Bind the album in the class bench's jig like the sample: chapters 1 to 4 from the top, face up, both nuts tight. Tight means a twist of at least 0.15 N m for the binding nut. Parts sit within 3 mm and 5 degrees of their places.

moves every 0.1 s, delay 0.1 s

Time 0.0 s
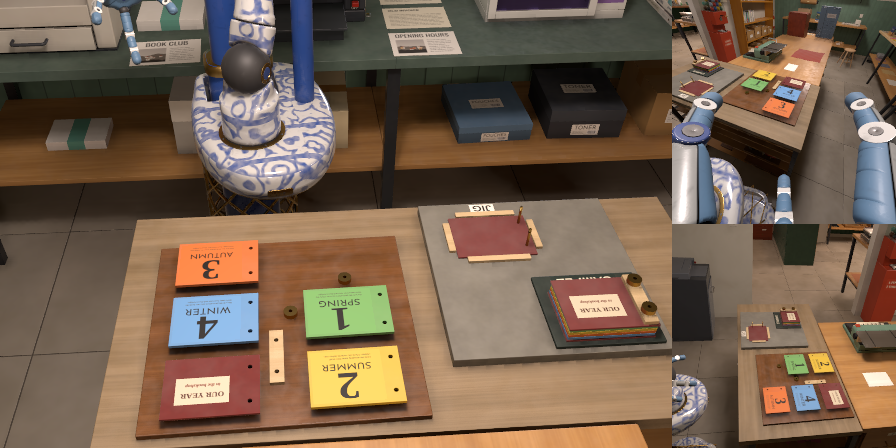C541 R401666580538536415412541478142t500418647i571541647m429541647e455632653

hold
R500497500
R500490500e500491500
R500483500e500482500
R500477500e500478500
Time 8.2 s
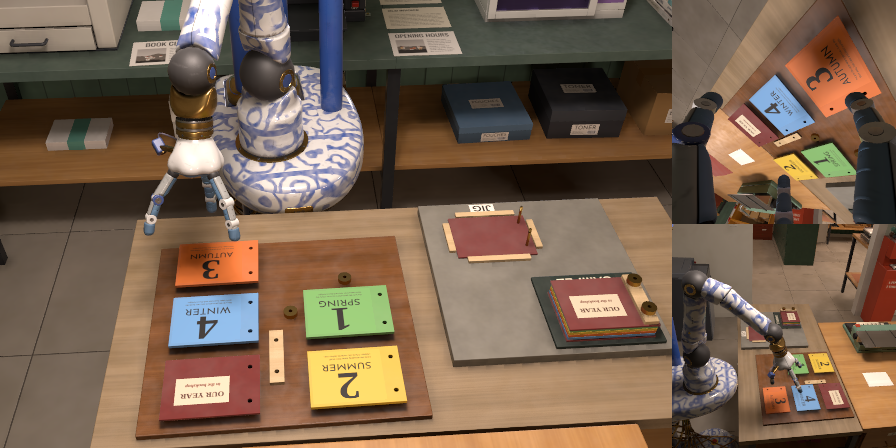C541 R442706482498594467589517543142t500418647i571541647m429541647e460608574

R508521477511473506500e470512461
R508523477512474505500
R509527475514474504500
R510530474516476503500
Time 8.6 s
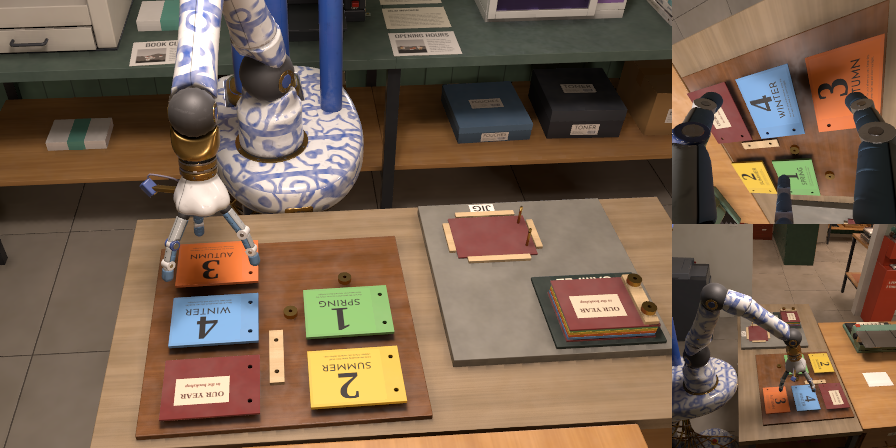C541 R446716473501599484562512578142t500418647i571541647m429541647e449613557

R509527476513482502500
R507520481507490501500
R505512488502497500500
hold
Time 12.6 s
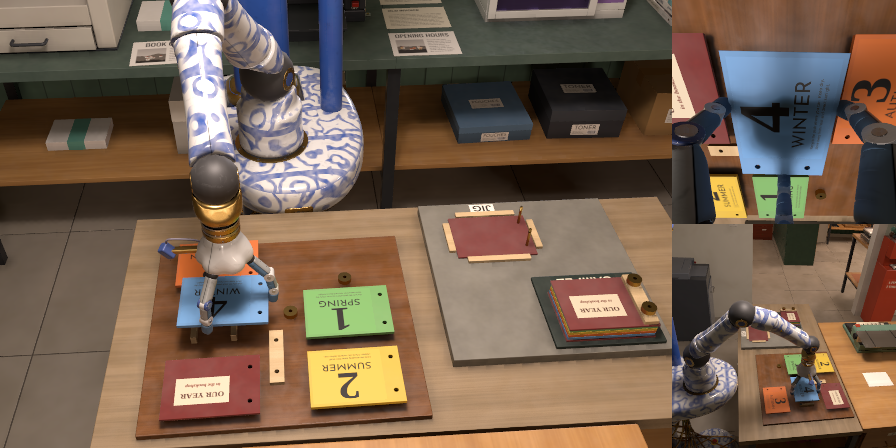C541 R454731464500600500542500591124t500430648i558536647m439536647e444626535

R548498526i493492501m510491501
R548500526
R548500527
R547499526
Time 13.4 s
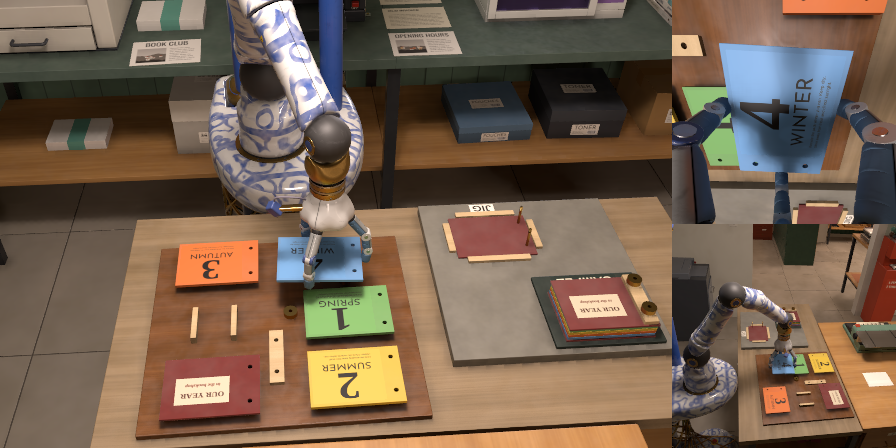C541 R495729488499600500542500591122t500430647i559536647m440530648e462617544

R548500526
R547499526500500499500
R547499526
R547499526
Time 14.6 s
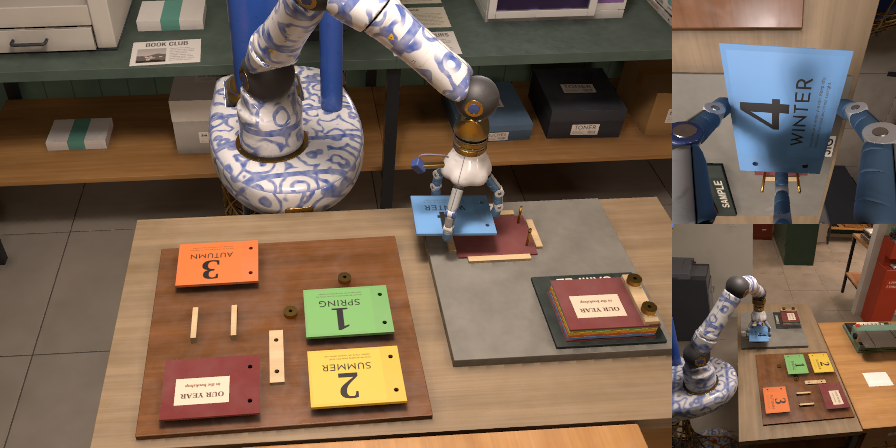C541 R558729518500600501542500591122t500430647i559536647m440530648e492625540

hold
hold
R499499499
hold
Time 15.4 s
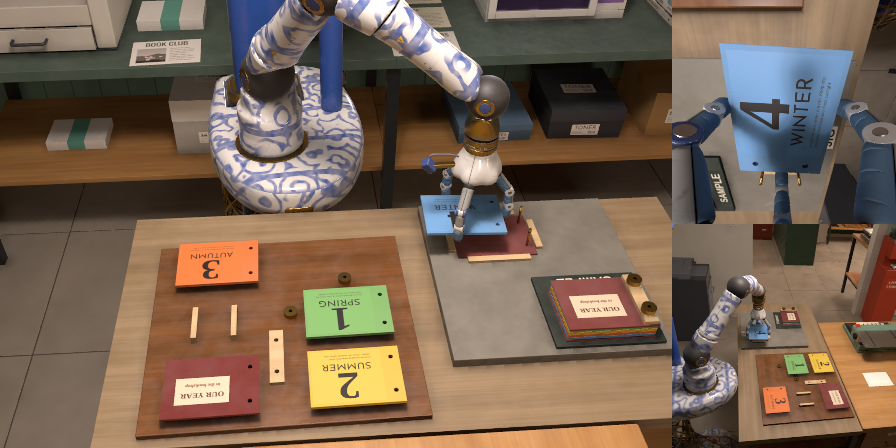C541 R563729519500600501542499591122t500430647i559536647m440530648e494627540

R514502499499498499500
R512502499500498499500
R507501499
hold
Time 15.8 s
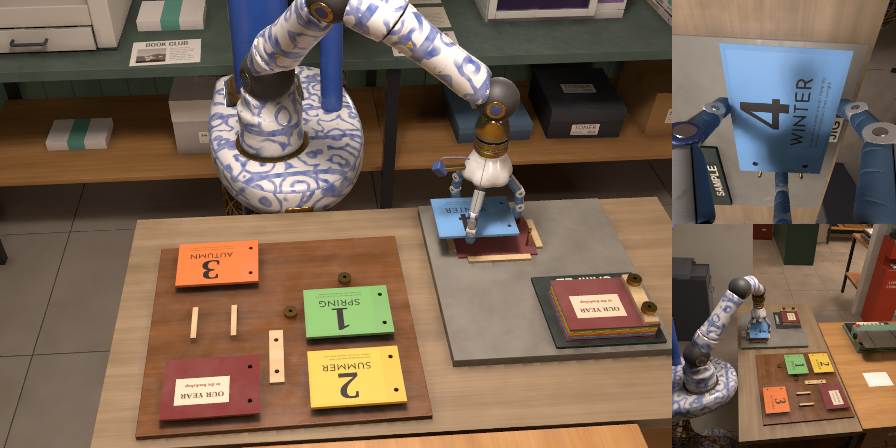C541 R568730518502600500539499592122t500430647i559536647m440530648e497629538

hold
hold
hold
R505500501
R511500501
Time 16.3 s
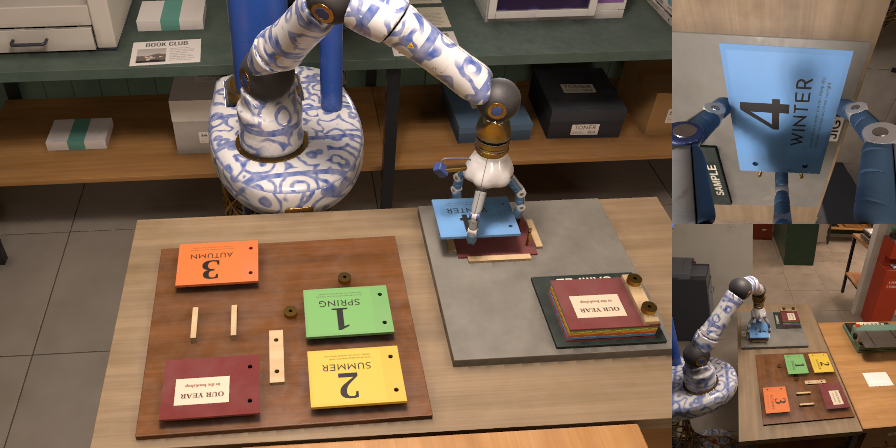C541 R569730519502600500539499592122t500430647i559536647m440530648e498630538

R517501501
R520501501
R518500501
R513500501
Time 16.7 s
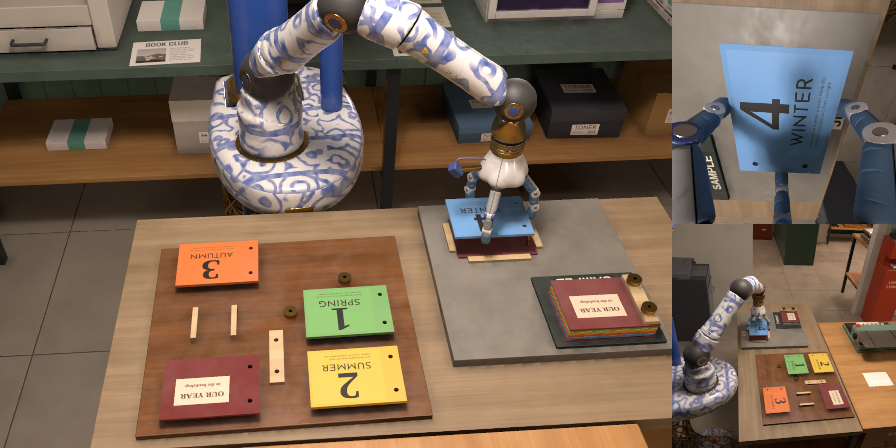C541 R576731519502600500539499592122t500430647i559536647m440530648e503633538

R507502501
R502504500
R500504500
R499505500
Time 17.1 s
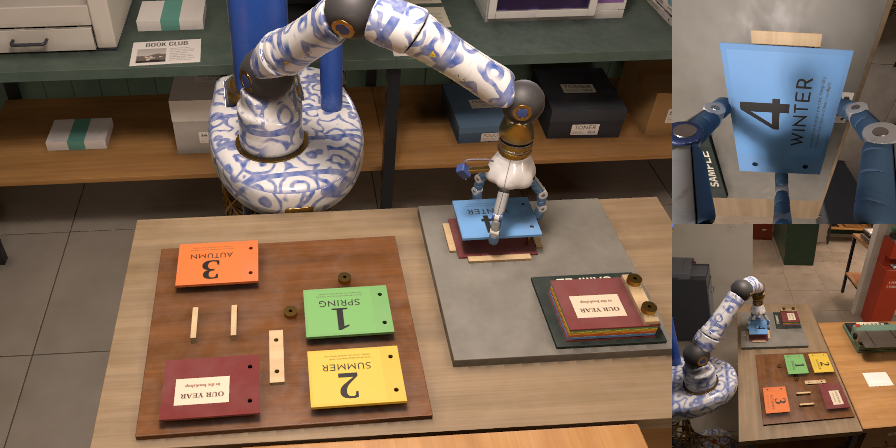C541 R579732519502600500539499592122t500430647i559536647m440530647e505635537

R500506500
R500505500
hold
hold
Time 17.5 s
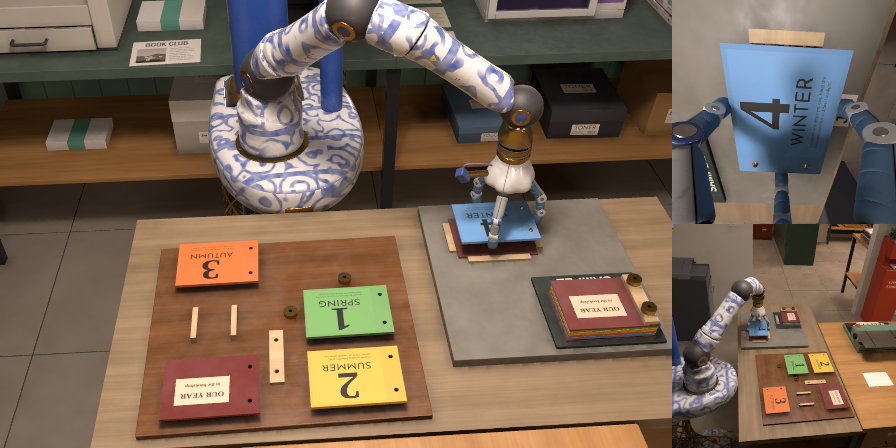C541 R579734519502600500539499592122t500430647i559536647m440530647e506636537

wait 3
R500503500
R500507500
R500509500
R500509500
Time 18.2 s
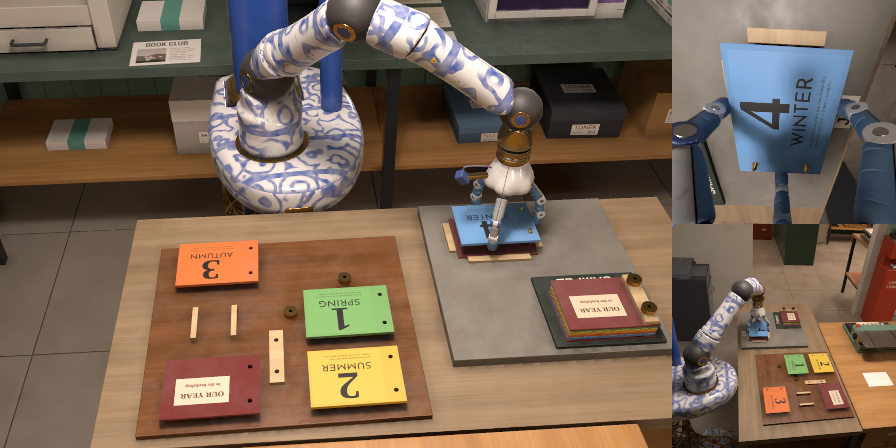C541 R579736519502600500539499592122t500430647i559536647m440530647e506637536

R500508500
R500507500
R500504500
hold
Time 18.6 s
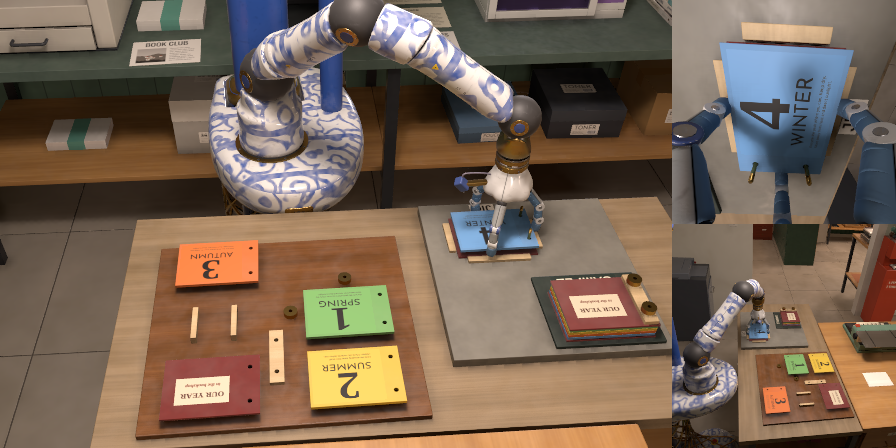C541 R579740519502600500539499592122t500430647i559536647m440530647e507638536

hold
Rt500505501i496496501m501502500
Rt500501500i500500501m500500501
R499498500t500499500i501500500m499500500
R499495500t500498500i501500500m499499500
R499488500t500498500i501500500m498500500
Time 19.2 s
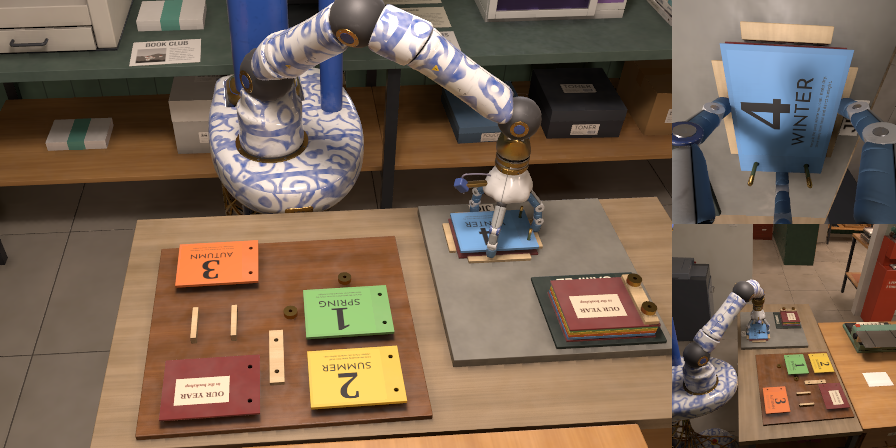C541 R579740519502600500539499592125t500429647i561537647m439532648e507638536

R496480500499500500500t500497500i502501500m497501500
R484470498497500496500t500492500i507504500m493506500
R470464496494500490500t500491500i508504500m492508500
R454468495490500485500i506503500m494507499
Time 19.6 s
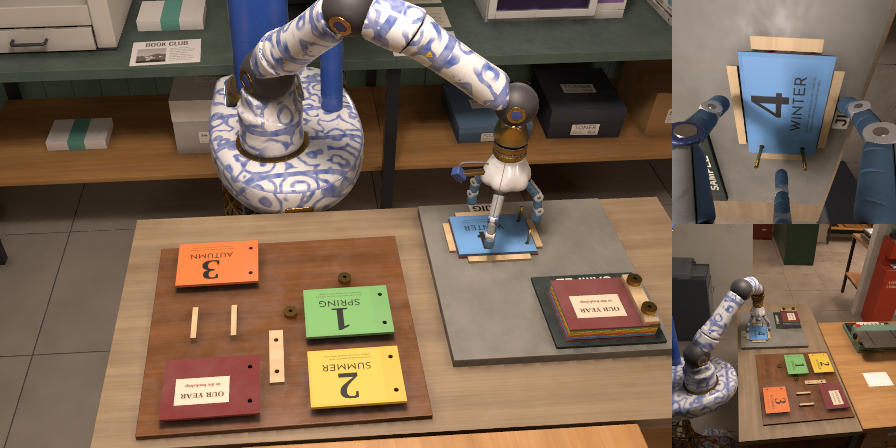C541 R576731519505600498539500592134t500424647i565538647m435533648e502632538

R443478494486500484500t500498500
R438485493486501487500i501500500
R437490493488501491500
R437495491491501497500
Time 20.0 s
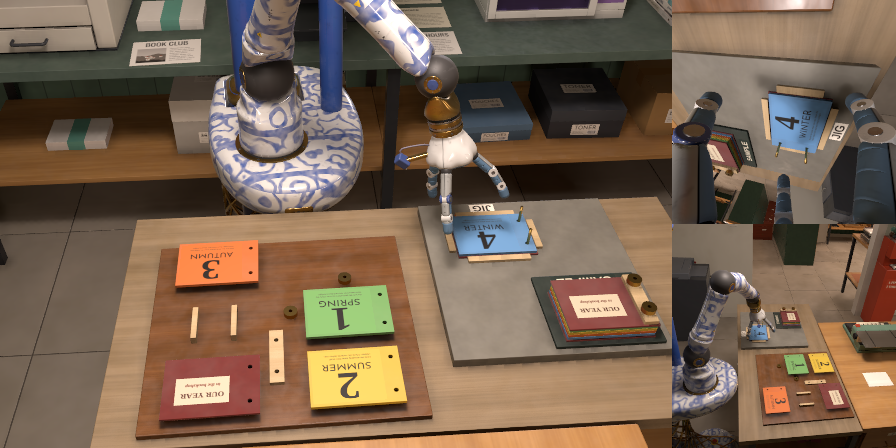C541 R554720515527594480541508591142t500418647i571541647m429540647e478613557

R437499491494502502500m500501500
R438502490499502506500
R439504490502502510500
R439506490506502512500
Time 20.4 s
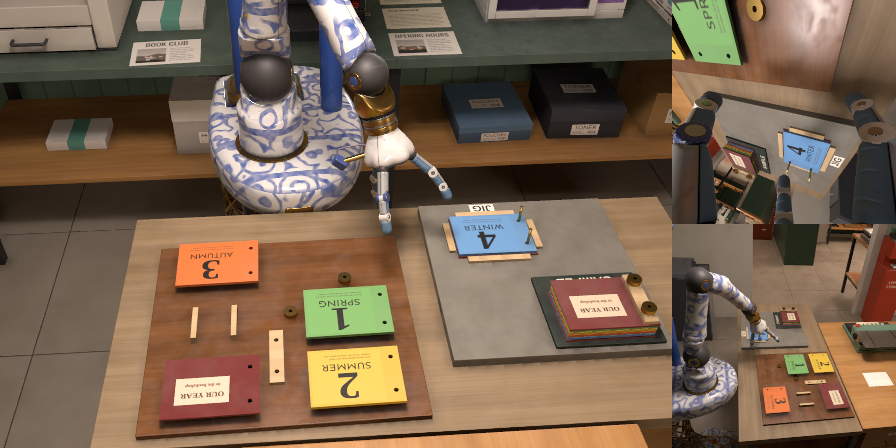C541 R526719510527592470543517589142t500418647i571541647m429541647e469608575

R438507491508502512500
R438507489510501511500
R438507489510501510500
R438507489510501509500
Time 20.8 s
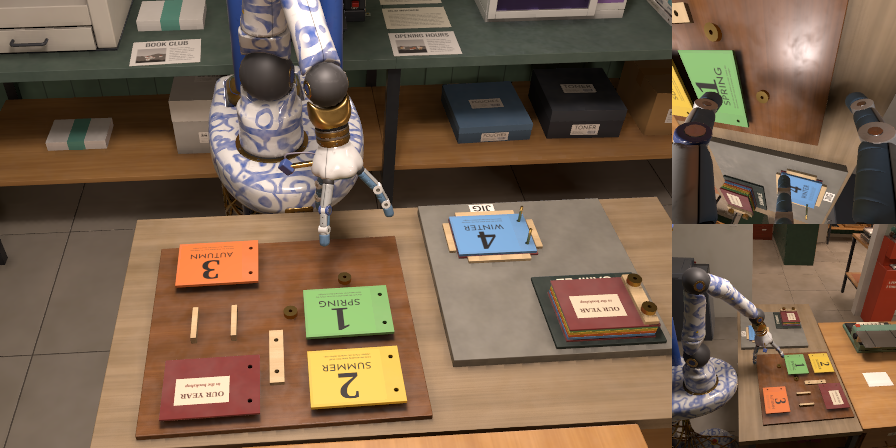C541 R503722506513596477542516589142t500418647i571541647m429541647e467608575

R438506490510501507500
R437505489509501505500
R437505489507501504500
R441506490507500503500
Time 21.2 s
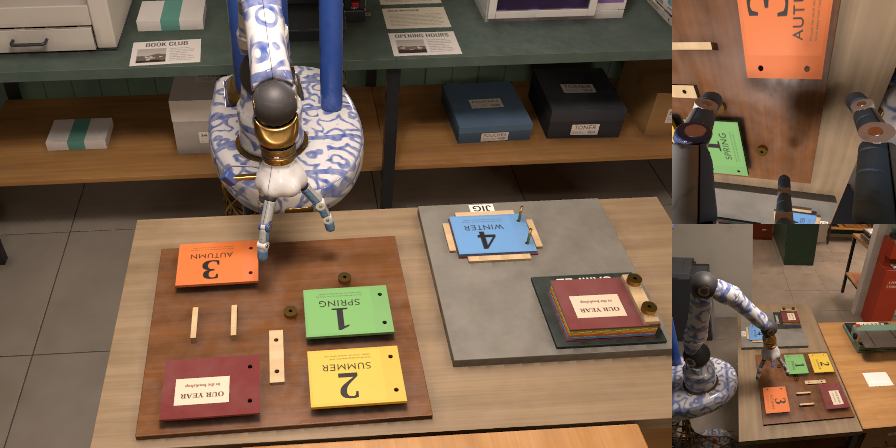C541 R472725501502600492542506591142t500418647i571541647m429541647e461609567

R447506491506500502500
R461508493504500501500
R476508496
R489505498
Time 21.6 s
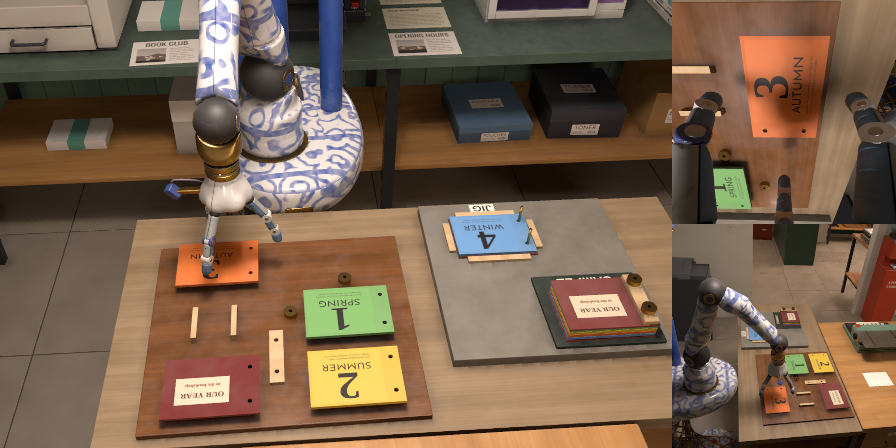C541 R452728497501600499542500591142t500418647i571541647m429541647e453612559

R497502499
hold
R500500500
hold
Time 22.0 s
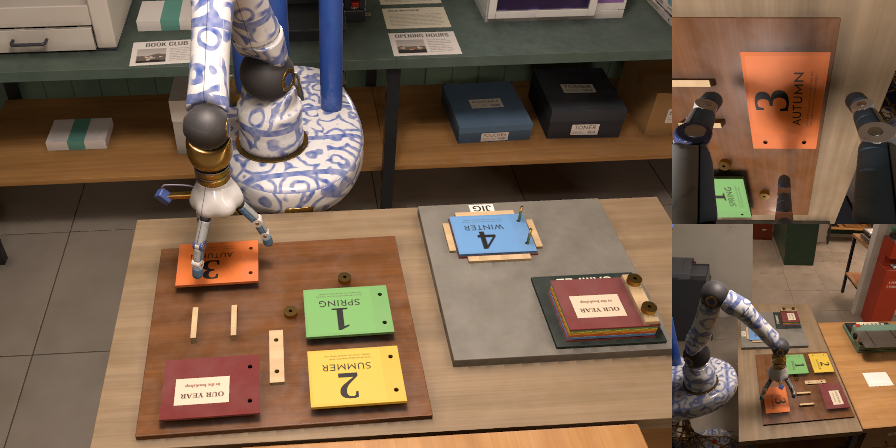C541 R447730496500600500542500591142t500418647i571541647m429541647e452612557

hold
R500509500
R499518500
R499521500500501500500
R500521501
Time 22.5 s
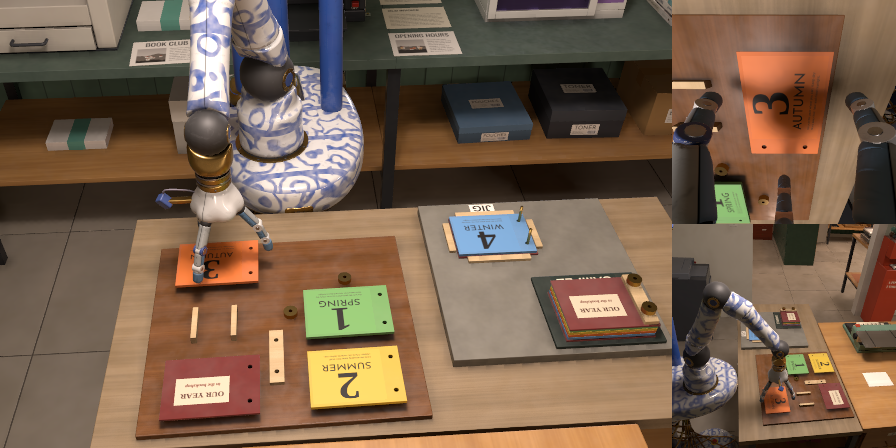C541 R447732496500600500542500591142t500418647i571541647m429541647e451614555

R500517501500500500500
R500512500
R500506500
hold
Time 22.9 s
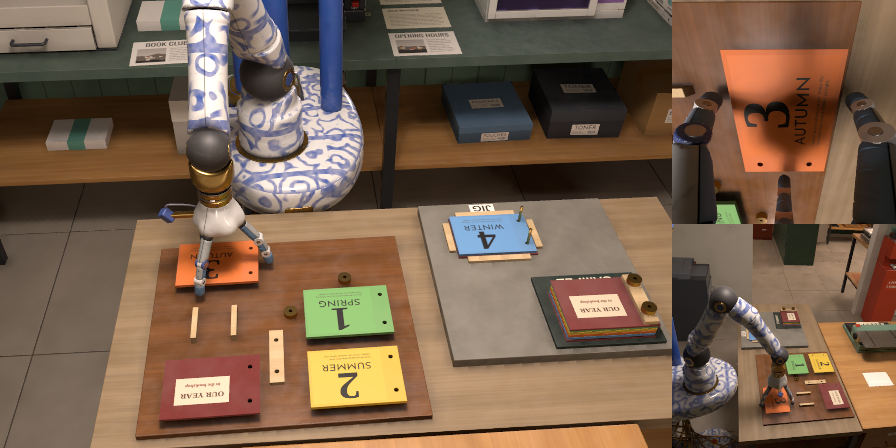C541 R447741497500600500543500590142t500418647i571541647m429541647e449616549

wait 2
Rt500499498i498498500m501499499
Rt500501500i493496502
Rt500503501i493496502m502499500
Rt500506501i492496501m504497500
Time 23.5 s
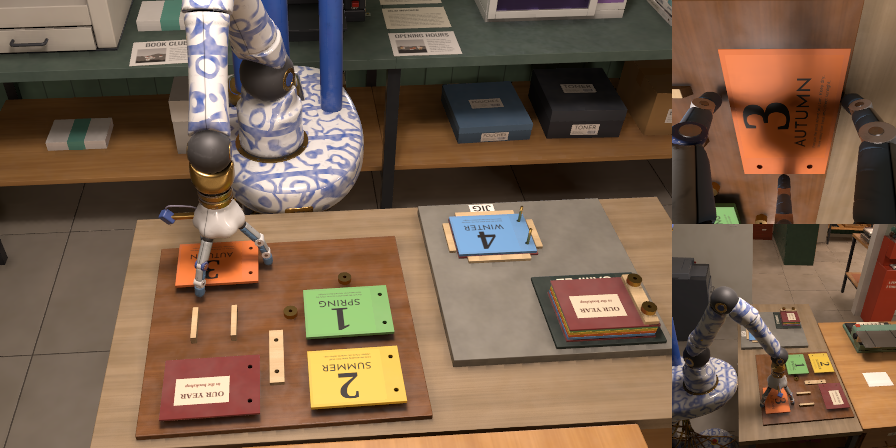C541 R447741497500600500543500590142t500418646i567538648m431540646e448616549

Rt500504501i494496501m505497501
Rt500504500i494496500m505497500
Rt500505501i494496500m505497500
Rt500505501i494496500m505497500
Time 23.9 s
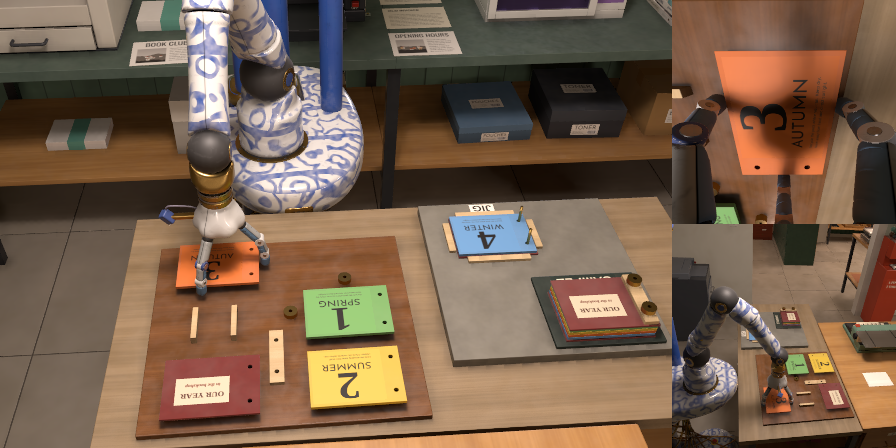C541 R447741497500600500543500590129t500424648i559534649m437537647e448616549

Rt500506501i493496500m504498500
Ri491494500m506496500
Rt500506500m508496500
Rt500507501m510495501
R500499500t500510501m512494501
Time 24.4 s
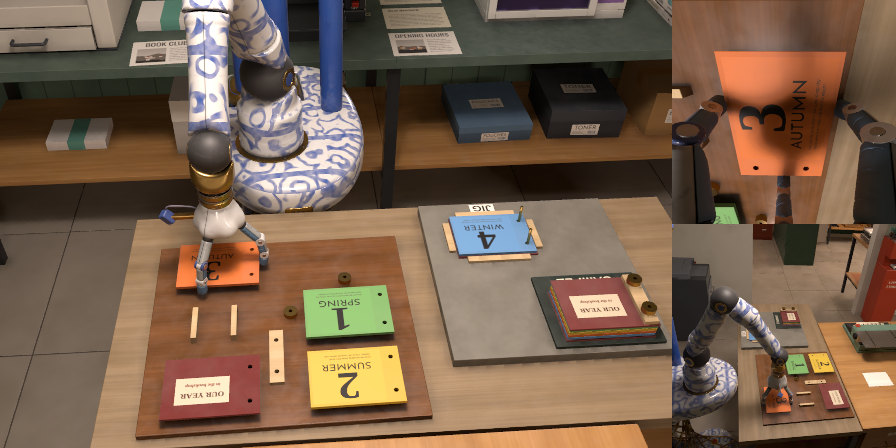C541 R447741497500600500543500590125t500425647i557533648m439535646e448616549

R500495500t500514502i491494501m514493502
R501489500
R507480501
R515474503
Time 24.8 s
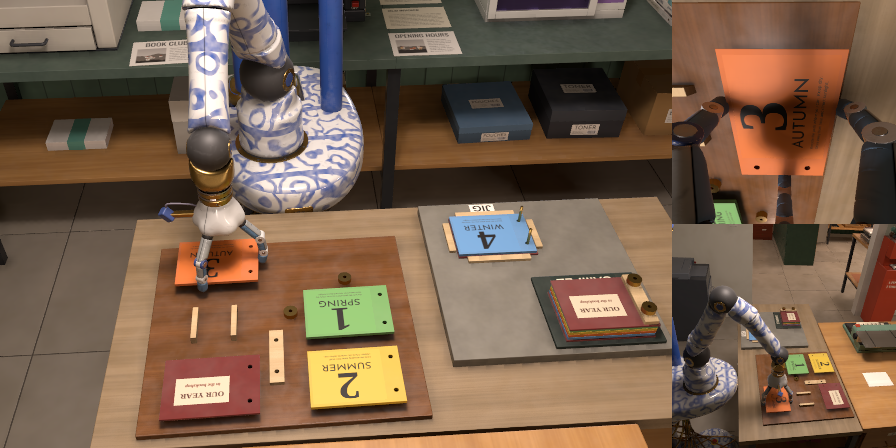C541 R447739497500600500543500591123t500428647i558534647m441535646e449615551

R529480506
R543489508
R550495509
R551498509
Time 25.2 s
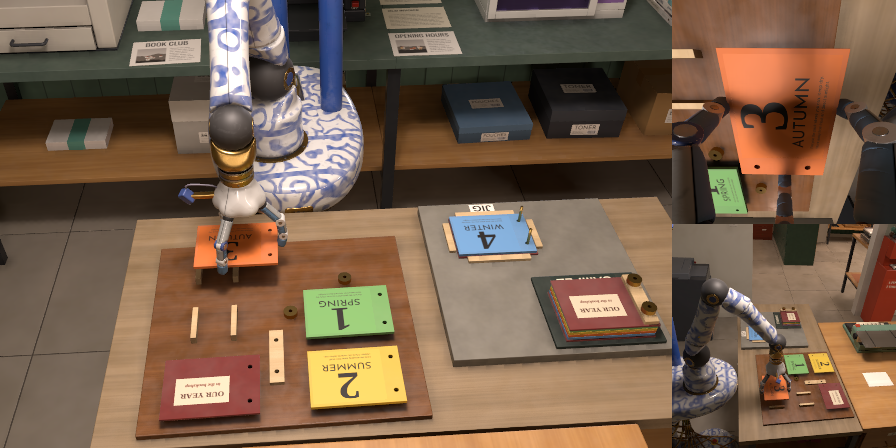C541 R459731499500600500543500590123t500428647i559534647m442535646e456612558

R551500509
R551500509
R551500509500501499500
R551500509
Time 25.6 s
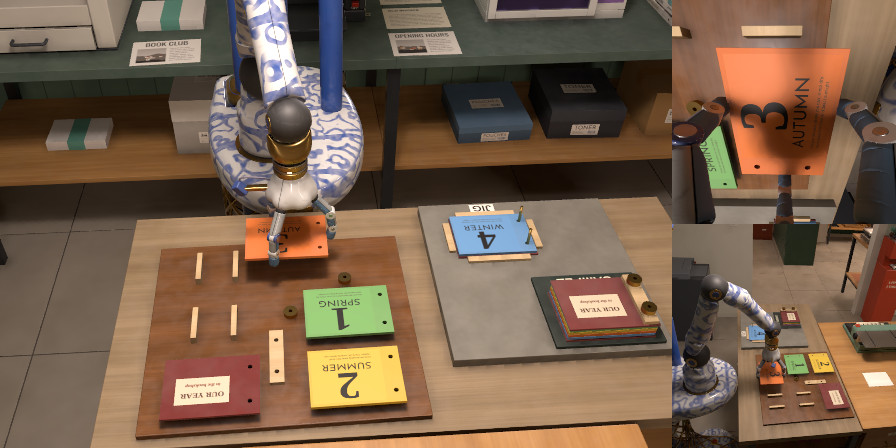C541 R482731504499600500543500590123t500428647i559534647m442535646e462611559

R551500509
R552500510
R552499510
R551499509
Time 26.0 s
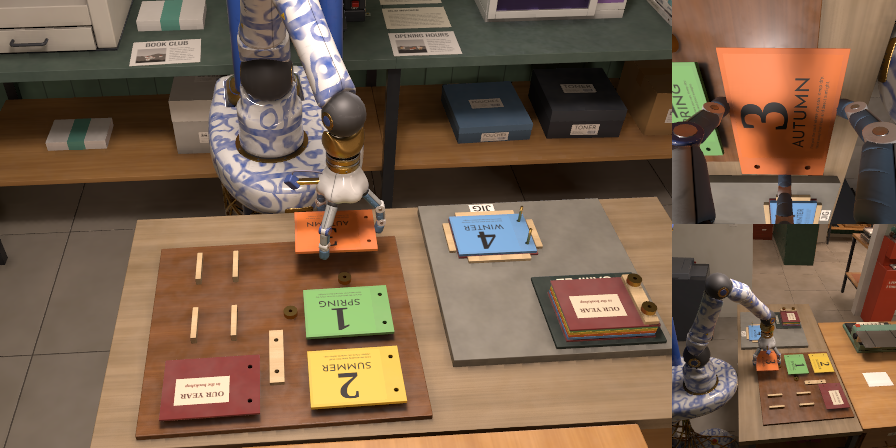C541 R505731508499600500544500590122t500428647i559534647m442535646e468612556

R551500509
R551500509
R550500509
R551499509
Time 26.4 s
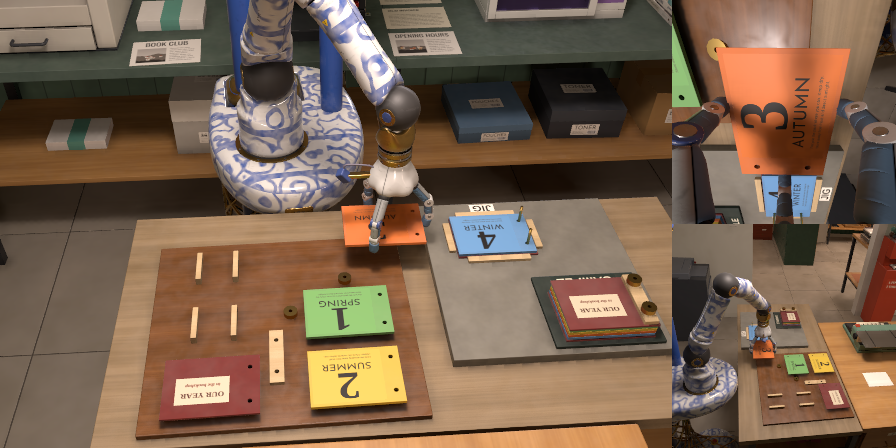C541 R524731512499600500544500590122t500428647i559534647m442535646e476616550

R552499508
R551500508500501499500
R549500506
R545499505
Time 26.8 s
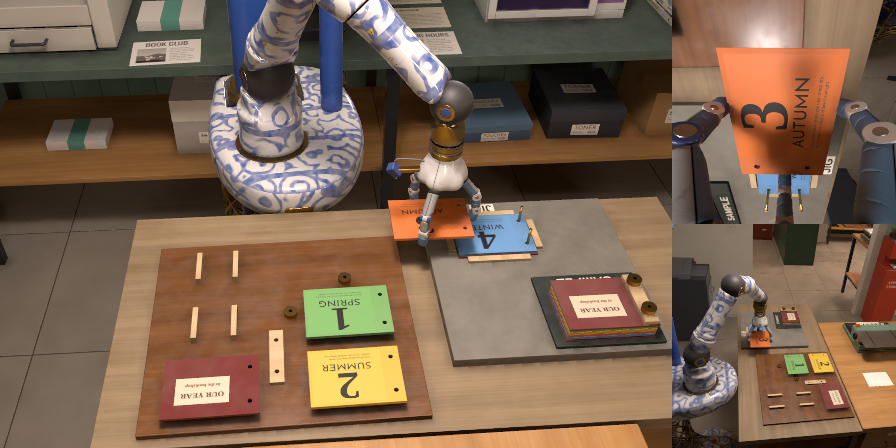C541 R550731517499600500544500590122t500428647i559534647m442535646e488622544

R536499503
R524500501
R511500500
R503500501
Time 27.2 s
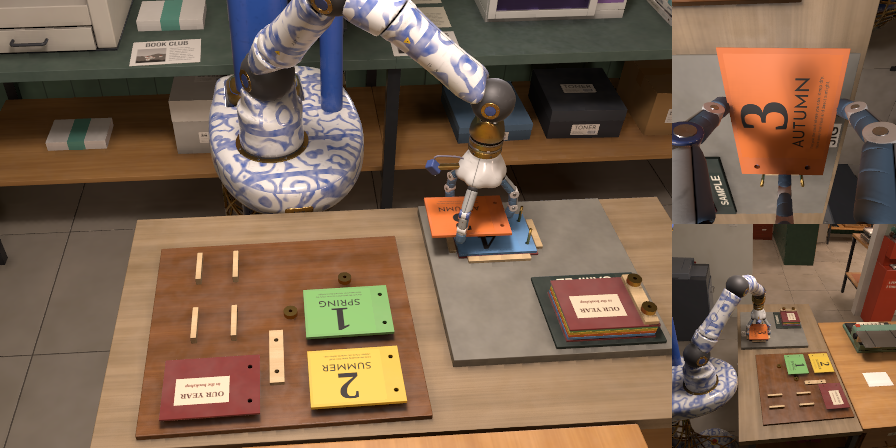C541 R565731519499600501544500590122t500428647i559535647m442535646e498628541

R500499500
hold
hold
hold
R505500500
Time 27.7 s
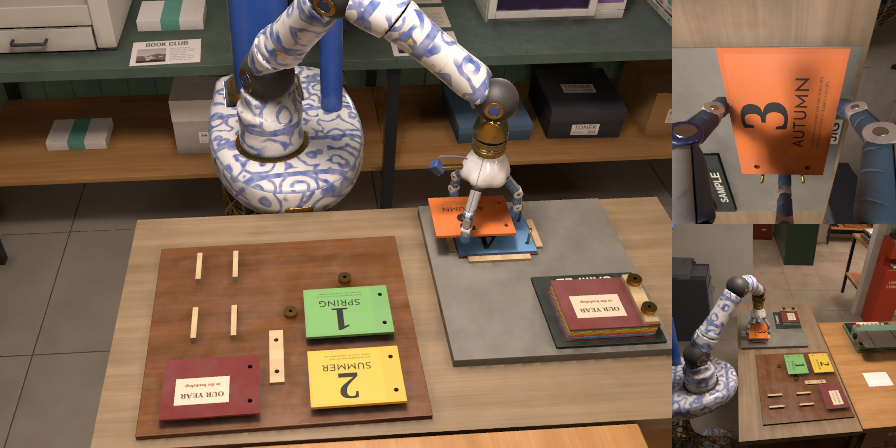C541 R566731519500600500544500590122t500428647i559535647m442535646e498628541

R512500500500499500500
R520500501499499500500
R524501501
R521501501
